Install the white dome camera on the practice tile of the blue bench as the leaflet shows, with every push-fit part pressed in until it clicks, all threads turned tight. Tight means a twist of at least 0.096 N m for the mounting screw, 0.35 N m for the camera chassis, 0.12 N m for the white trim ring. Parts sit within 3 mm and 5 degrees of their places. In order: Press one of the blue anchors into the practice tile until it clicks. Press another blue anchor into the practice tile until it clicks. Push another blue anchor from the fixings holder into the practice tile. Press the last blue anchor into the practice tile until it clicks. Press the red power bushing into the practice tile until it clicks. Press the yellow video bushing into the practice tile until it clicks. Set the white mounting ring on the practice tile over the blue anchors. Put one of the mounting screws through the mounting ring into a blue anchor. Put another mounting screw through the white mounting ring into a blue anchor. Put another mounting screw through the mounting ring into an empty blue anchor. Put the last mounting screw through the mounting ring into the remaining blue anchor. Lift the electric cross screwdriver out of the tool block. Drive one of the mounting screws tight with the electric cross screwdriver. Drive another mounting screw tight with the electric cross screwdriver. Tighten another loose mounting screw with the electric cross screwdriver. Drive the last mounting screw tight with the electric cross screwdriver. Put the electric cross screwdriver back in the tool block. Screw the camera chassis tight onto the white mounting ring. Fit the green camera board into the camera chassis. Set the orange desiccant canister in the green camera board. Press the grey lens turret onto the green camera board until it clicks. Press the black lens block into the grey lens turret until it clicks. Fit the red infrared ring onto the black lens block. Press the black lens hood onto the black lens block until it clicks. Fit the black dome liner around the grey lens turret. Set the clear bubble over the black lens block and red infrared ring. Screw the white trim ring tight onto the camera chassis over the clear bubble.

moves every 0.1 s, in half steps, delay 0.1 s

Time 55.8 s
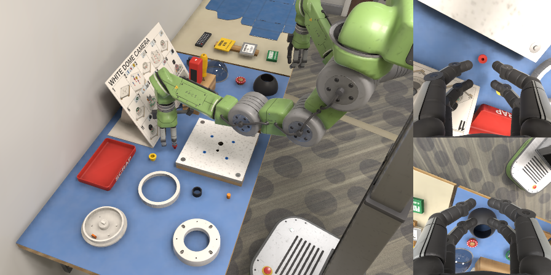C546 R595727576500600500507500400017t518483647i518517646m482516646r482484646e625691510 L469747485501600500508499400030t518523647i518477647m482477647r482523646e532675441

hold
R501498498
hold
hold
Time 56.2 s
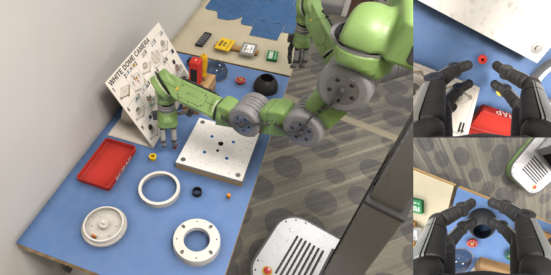C546 R596727576500600500507500400017t518483647i518517646m482516646r482484646e625691510 L469747485500600500508500400030t518523647i518477647m482477647r482523646e532676441

L502500500
hold
hold
hold
L503516497
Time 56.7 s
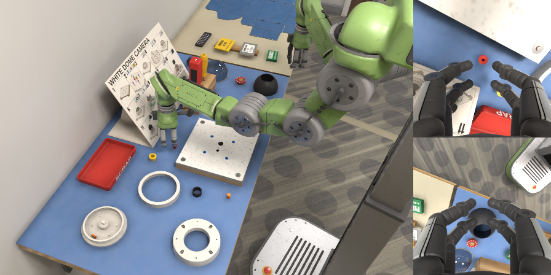C546 R596727576500600500507500400017t518483647i518517646m482516646r482484646e625691510 L469747485500600500508500400030t518523647i518477647m482477647r482523646e532676441

L503530495
L503536495
L500528498
L501518498
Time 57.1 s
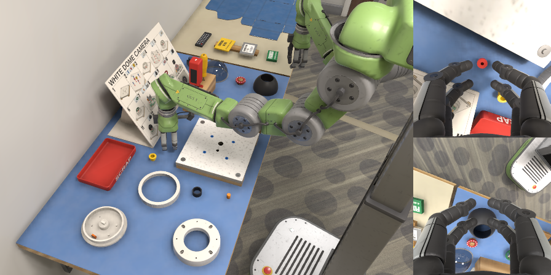C546 R596727576500600500507500400017t518483647i518517646m482516646r482484646e625691510 L469753485500600500508500400030t518523647i518477647m482477647r482523646e532677441

hold
hold
hold
hold
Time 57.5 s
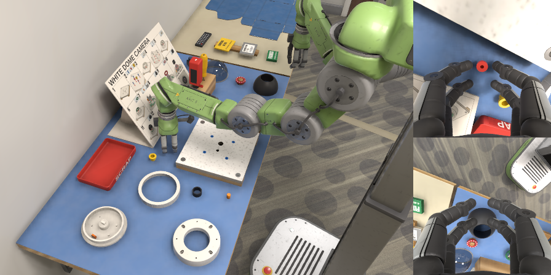C546 R596727576500600500507500400017t518483647i518517646m482516646r482484646e625691510 L469754485500600500508500400030t518523647i518477647m482477647r482523646e532677441

hold
L502496500
hold
hold
hold
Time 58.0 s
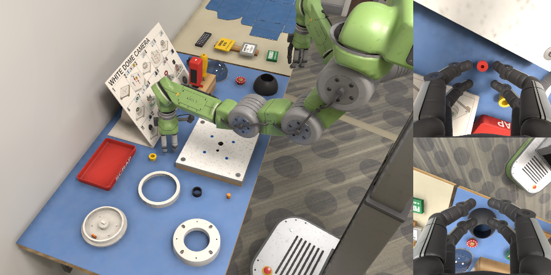C546 R596727576500600500507500400017t518483647i518517646m482516646r482484646e625691510 L469754485500600500508500400030t518523647i518477647m482477647r482523646e532677441

Lt500495500i500505500m500505500r500495500
hold
Lt500495500i500505500m500506500
Lt500495500i500505500m500506500r500495500
Lt500495500i500505500m500506500r500495500
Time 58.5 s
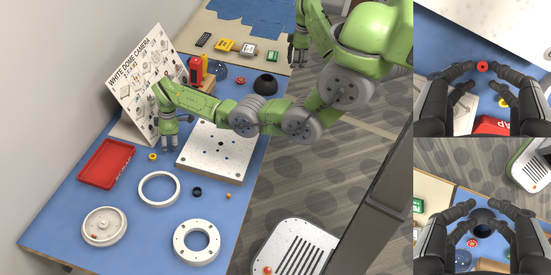C546 R596727576500600500507500400017t518483647i518517646m482516646r482484646e625691510 L469754485500600500508500400021t518518647i518482647m482482647r482519646e532677441

Lt500495500i500505500m500506500r500495500
Lt500497500i500502500m500506500r500495500
Lt500500499i500500499m500506500r500495500
L501500498t500500499i500500499m500506499r500495500
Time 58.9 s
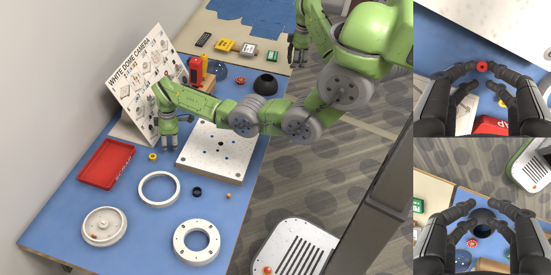C546 R596727576500600500507500400017t518483647i518517646m482516646r482484646e625691510 L469754485500600500508500400015t518515647i518484647m482489647r482513647e532677441

Lm500506499r500495500
Lm500505500r500495500
Lr500495500
Lt500498499i500503499m500502499r500498499
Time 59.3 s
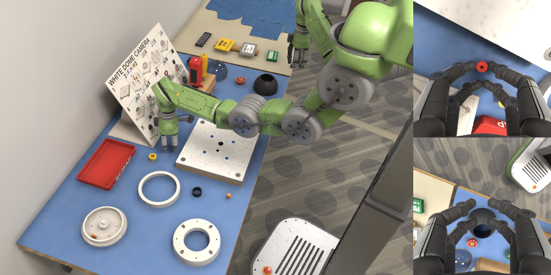C546 R596727576500600500507500400017t518483647i518517646m482516646r482484646e625691510 L469754485500600500508500400016t518515646i518483647m482494647r482509647e532677441

Lt500496499i500505498m500504497r500495497
L501486498t500497499
L505466497t500496499i500506499m500505498r500495498
L518446496i500505499
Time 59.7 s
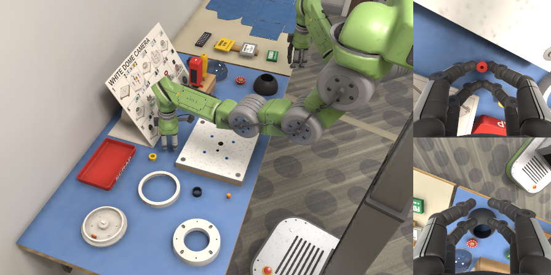C546 R596727576500600500507500400017t518483647i518517646m482516646r482484646e625691510 L469752485500600500508500400014t518514646i518484646m482495646r482507646e533677441

L539436493e533508484
L553440490500514500500e541514480
Re497504505 L555458489500540498500e539514483
L555474489500560498500e537514483
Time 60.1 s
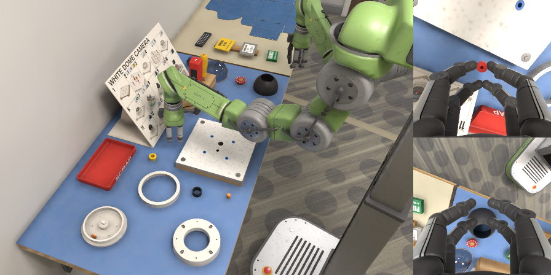C546 R596727576500600500507500400017t518483647i518517646m482516646r482484646e625691510 L477741484499600501501501400014t518514646i518484646m482495646r482508646e541680437

L561484490500566498500e541518480
L569486488500568498500e548520477
L577490486500568498500e551520474
L577494486500568498500e549518474
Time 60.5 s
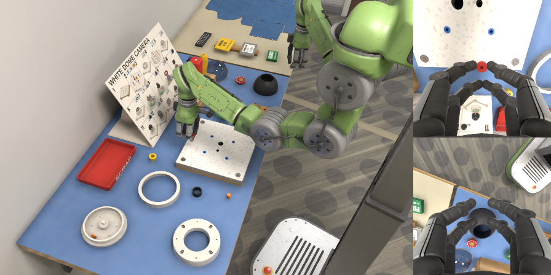C546 R596727576500600500507500400017t518483647i518517646m482516646r482484646e625691510 L492737481500600501450501413014t518514646i518484646m482495646r482508646e551684431

L567496488500568498500e540516478
L559504490500560498500
L559512490500542500500
L551522490498522499500
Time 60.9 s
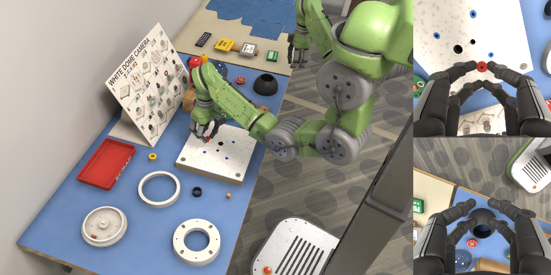C546 R596727576500600500507500400017t518483647i518517646m482516646r482484646e625691510 L504737480500600501421500438014t518514646i518484646m482495646r482508646e560688426

L533526492500508498500
L516524496
L508518498500500500500
L503510497
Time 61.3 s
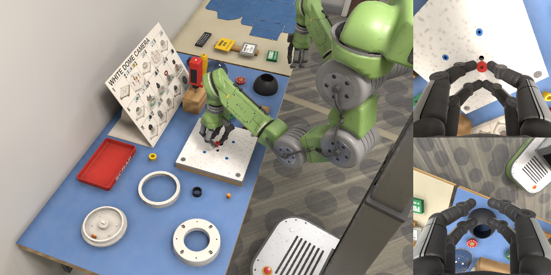C546 R596727576500600500507500400017t518483647i518517646m482516646r482484646e625691510 L510742479500600500418500443014t518514646i518484646m482495646r482508646e563689424

L503504497
hold
L501500498
hold
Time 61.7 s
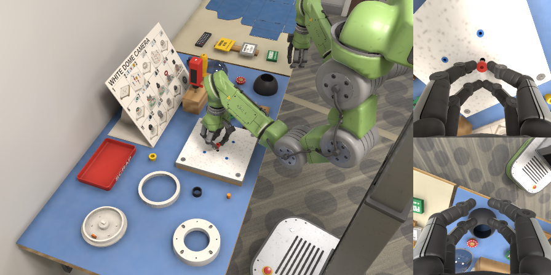C546 R596727576500600500507500400017t518483647i518517646m482516646r482484646e625691510 L510743479500600500418500443014t518514646i518484646m482495646r482508646e564690423

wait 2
L501504498502500500500
L501508496504500499500
L501512496
L501512496
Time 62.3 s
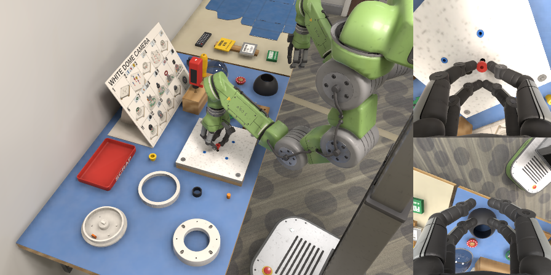C546 R596727576500600500507500400017t518483647i518517646m482516646r482484646e625691510 L510744479501600502418501443014t518514646i518484646m482495646r482508646e564690423

L501512498
L501512498
hold
hold
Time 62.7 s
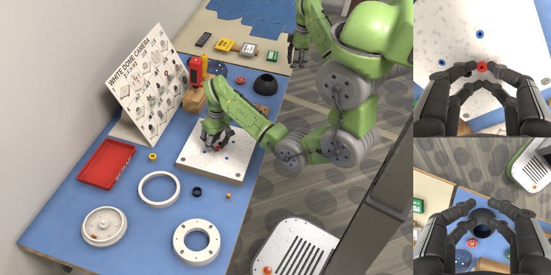C546 R596727576500600500507500400017t518483647i518517646m482516646r482484646e625691510 L510747478501600502418502443014t518514646i518484646m482495646r482508646e564691423

hold
Lt500499499i500503499m500502499r500498499
Lt500501500i500501500m500501500r500499500
Li500499500m500499500r500501500
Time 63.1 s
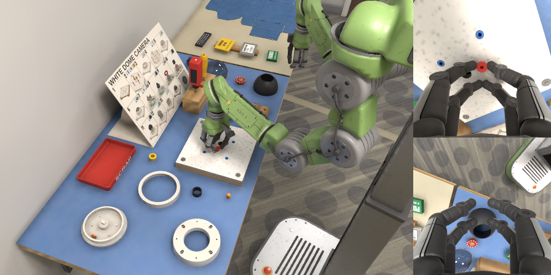C546 R596727576500600500507500400017t518483647i518517646m482516646r482484646e625691510 L510747478501600502418501443015t518515646i518484646m482495646r482508647e564691423

Lt500501500i500498500m500498500r500502500
Lt500502500i500497500m500497500r500503500
Lt500503500i500497500m500497500r500503500
Lt500507500i500493500m500488500r500512500
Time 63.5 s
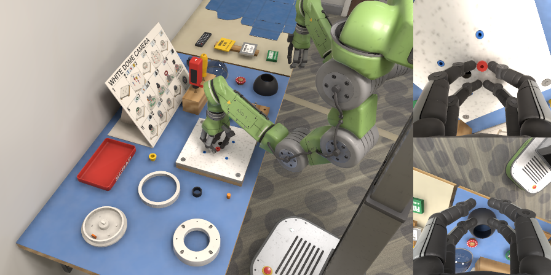C546 R596727576500600500507500400017t518483647i518517646m482516646r482484646e625691510 L510747478501600502418501443021t518518646i518481647m482492647r482511647e564691423

Lt500505500i500495500m500487500
Lt500502500i500498500
Li500501500
L500494498m500497500
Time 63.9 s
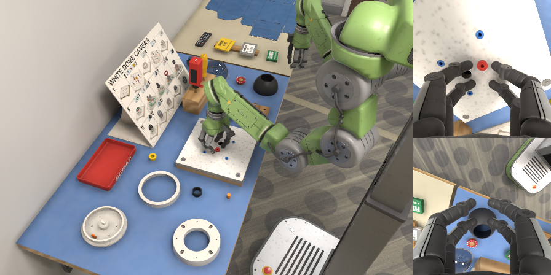C546 R596727576500600500507500400017t518483647i518517646m482516646r482484646e625691510 L510747478501600502418501443028t518521646i518478647m482480647r482521647e564691423

L500488498
L497484497501500504500
L492488492500500508500
L485492489501500514500
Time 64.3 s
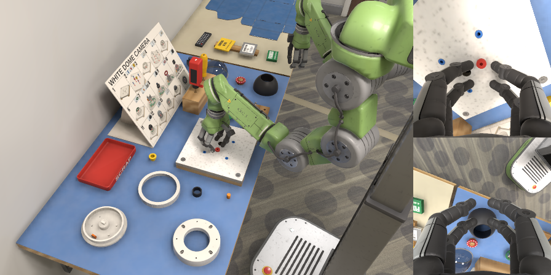C546 R596727576500600500507500400017t518483647i518517646m482516646r482484646e625691510 L509745478497600502418498443026t518521646i518479647m482479647r482521647e565691422

L482498486502500518500
L485504487502500516500
L492514492
L497516497
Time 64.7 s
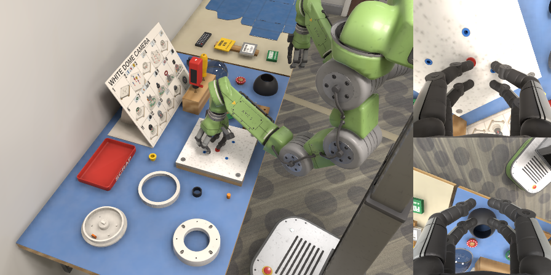C546 R596727576500600500507500400017t518483647i518517646m482516646r482484646e625691510 L506745476488599503418492443026t518521646i518479646m482479647r482521647e567692420

L499520496
L499524496
L499526496i500498503
L499526494i500496504
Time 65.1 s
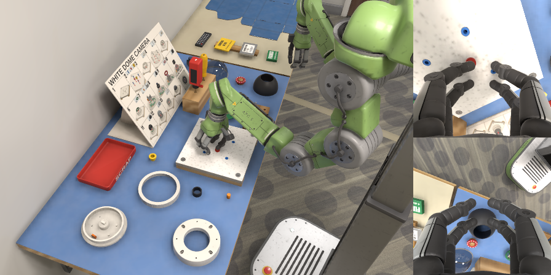C546 R596727576500600500507500400017t518483647i518517646m482516646r482484646e625691510 L506746476489599503418492443023t518521646i518482643m482479647r482521647e567693420

Li500495505
L496524493i500494506
L496524493499500502500i500493506
Li500492507
Li500491507
